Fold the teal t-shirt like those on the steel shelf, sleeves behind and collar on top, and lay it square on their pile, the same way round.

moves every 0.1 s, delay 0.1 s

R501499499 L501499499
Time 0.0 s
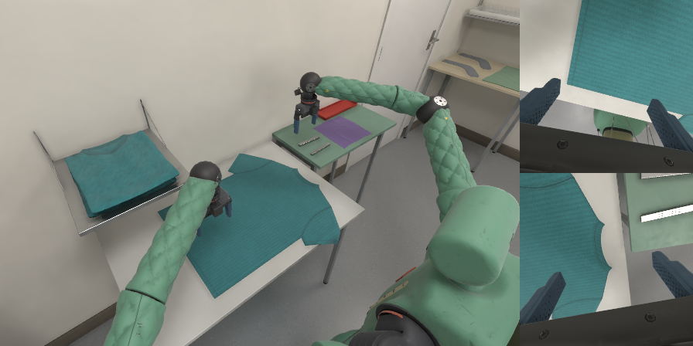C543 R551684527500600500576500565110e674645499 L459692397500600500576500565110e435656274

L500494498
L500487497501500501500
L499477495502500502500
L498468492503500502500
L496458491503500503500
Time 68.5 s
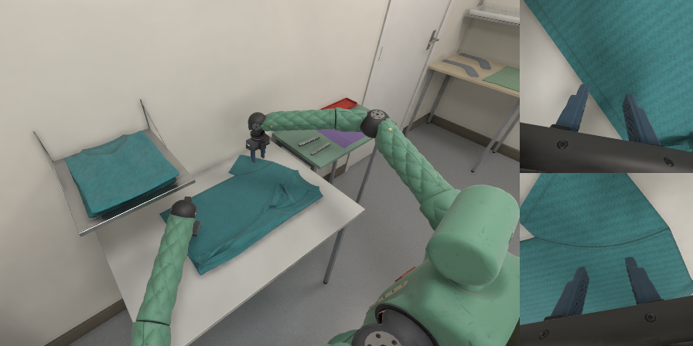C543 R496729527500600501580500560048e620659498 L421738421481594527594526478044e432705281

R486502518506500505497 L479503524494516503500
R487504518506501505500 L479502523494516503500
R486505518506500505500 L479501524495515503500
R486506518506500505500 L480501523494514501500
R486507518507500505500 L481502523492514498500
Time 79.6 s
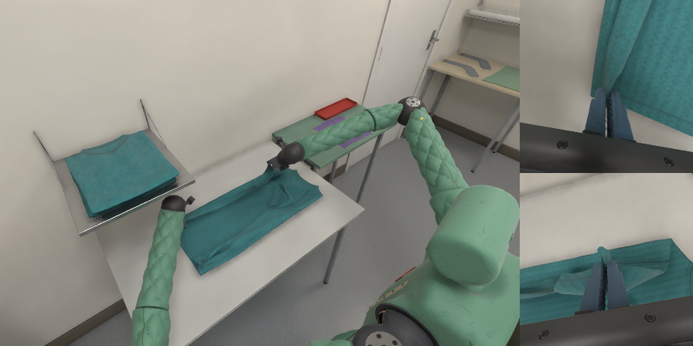C543 R511721504462576553580499560005e653647500 L407741434474590534554543428004e432707290

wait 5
R505500496501500502500 L502498499502500501500
R509502492502500503500 L503498497503500502500
R512504488503500502500 L505497495504500503500
R513505487503500502500e501504501 L506496494504500503500
R513507486502500502500e501505501 L505497494504500503500e501501493
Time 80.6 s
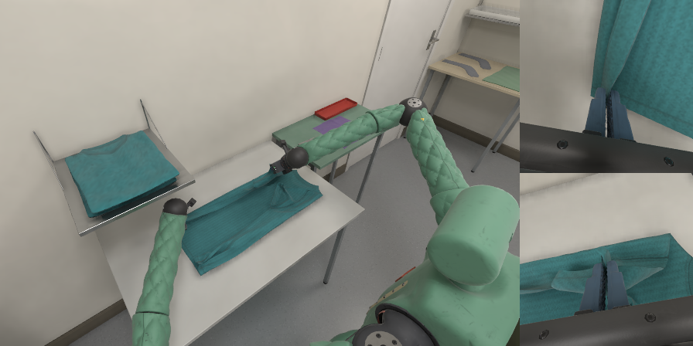C543 R514722500459573555580500560005e655648500 L408740433472588538553548430004e432707287

R513508486502500502500e501508502 L505498495503500503500
R511510487502500502500e499509503 L505498495503501502500
R511513488502500502500 L505500496503501502500
R510515488 L504501495502500502500
R510517488502500501500 L504503495502499502500
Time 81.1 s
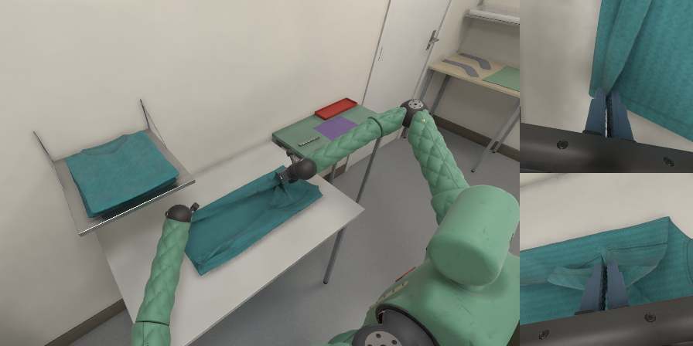C543 R520728493457569558580500560005e657650501 L410741430468584544550554432004e433707281

R510517489502500502500 L504503495503500502500
R509517490502500502500 L505502496503500502500
R507513492502500501500 L504501497502500502500
R505509494502500501500 L503501498502500502500
R503504497
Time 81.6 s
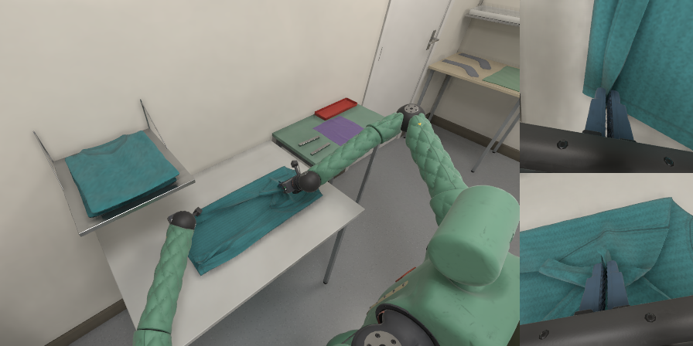C543 R524737488455566560580500560005e657656502 L412743428465581547548558435004e433708276

R502501499
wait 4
R501499501
hold
hold
hold
